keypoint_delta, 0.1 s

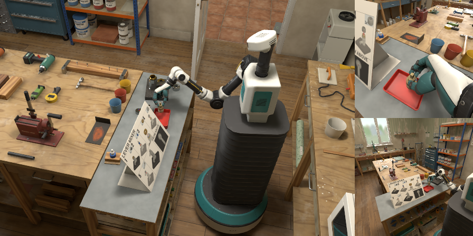R -68 1486 1562, 2 84 -54, -100 0 -3, 15, tips 14 33 123, 24 62 125, 6 62 125, -10 43 56, -22 42 51. Base. Camera 1607, 2 72 70, 100 -2 0

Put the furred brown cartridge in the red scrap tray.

R498507479499499502528499498t502514495i498492497m500494497r499499501l501499501 B500500500
